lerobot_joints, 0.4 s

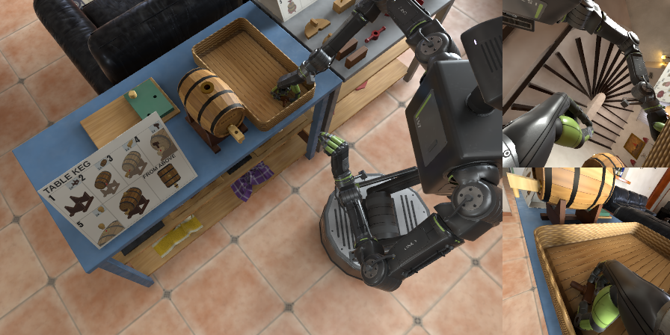R joints 50 76 -89 102 -152 19 -93, 446 -361 762, 9 34 -94, 97 -23 1, 22, tips 17 21 106, 17 72 108, 6 44 65, -10 41 58, -21 40 53. L joints 40 26 -101 97 58 57 -51, 341 -114 916, 65 -76 -1, 29 26 -92, 0, tips 15 -39 123, 17 -51 125, 6 -44 68, -10 -41 61, -21 -40 55. Torso joints 416. Base. Camera 545 492 2035, 3 -41 -91, -100 2 -4
{"right_j1.pos": 49.7, "right_j2.pos": 76.4, "right_j3.pos": -89.2, "right_j4.pos": 101.6, "right_j5.pos": -152.2, "right_j6.pos": 19.4, "right_j7.pos": -92.5, "right_grip.pos": 23, "right_thumb_x.pos": 16.9, "right_thumb_y.pos": 21.3, "right_thumb_z.pos": 106.1, "right_index_x.pos": 17.0, "right_index_y.pos": 71.9, "right_index_z.pos": 107.5, "right_middle_x.pos": 6.2, "right_middle_y.pos": 44.2, "right_middle_z.pos": 65.4, "right_ring_x.pos": -9.6, "right_ring_y.pos": 40.6, "right_ring_z.pos": 58.3, "right_little_x.pos": -21.1, "right_little_y.pos": 40.1, "right_little_z.pos": 53.0, "left_j1.pos": 40.0, "left_j2.pos": 25.5, "left_j3.pos": -100.6, "left_j4.pos": 97.4, "left_j5.pos": 58.4, "left_j6.pos": 57.5, "left_j7.pos": -51.1, "left_grip.pos": 0, "left_thumb_x.pos": 14.8, "left_thumb_y.pos": -39.5, "left_thumb_z.pos": 123.3, "left_index_x.pos": 17.0, "left_index_y.pos": -51.1, "left_index_z.pos": 125.2, "left_middle_x.pos": 6.4, "left_middle_y.pos": -43.8, "left_middle_z.pos": 68.1, "left_ring_x.pos": -10.0, "left_ring_y.pos": -41.2, "left_ring_z.pos": 61.0, "left_little_x.pos": -21.4, "left_little_y.pos": -40.1, "left_little_z.pos": 55.2, "t1.pos": 415.8, "forward.pos": 0.0, "left.pos": 0.0, "turn_left.pos": 0.0}

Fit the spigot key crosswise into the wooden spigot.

{"right_j1.pos": 50.2, "right_j2.pos": 76.8, "right_j3.pos": -89.3, "right_j4.pos": 102.2, "right_j5.pos": -151.6, "right_j6.pos": 19.9, "right_j7.pos": -93.0, "right_grip.pos": 7, "right_thumb_x.pos": 16.9, "right_thumb_y.pos": 24.3, "right_thumb_z.pos": 105.5, "right_index_x.pos": 17.5, "right_index_y.pos": 67.7, "right_index_z.pos": 106.5, "right_middle_x.pos": 6.2, "right_middle_y.pos": 44.6, "right_middle_z.pos": 63.9, "right_ring_x.pos": -9.7, "right_ring_y.pos": 40.9, "right_ring_z.pos": 57.7, "right_little_x.pos": -21.1, "right_little_y.pos": 41.0, "right_little_z.pos": 52.1, "left_j1.pos": 40.0, "left_j2.pos": 25.5, "left_j3.pos": -100.6, "left_j4.pos": 97.4, "left_j5.pos": 58.4, "left_j6.pos": 57.5, "left_j7.pos": -51.1, "left_grip.pos": 0, "left_thumb_x.pos": 15.1, "left_thumb_y.pos": -42.6, "left_thumb_z.pos": 122.1, "left_index_x.pos": 17.4, "left_index_y.pos": -48.1, "left_index_z.pos": 124.2, "left_middle_x.pos": 6.4, "left_middle_y.pos": -43.8, "left_middle_z.pos": 68.6, "left_ring_x.pos": -10.0, "left_ring_y.pos": -41.4, "left_ring_z.pos": 60.8, "left_little_x.pos": -21.1, "left_little_y.pos": -40.1, "left_little_z.pos": 55.2, "t1.pos": 415.8, "forward.pos": 0.0, "left.pos": 0.0, "turn_left.pos": 0.0}
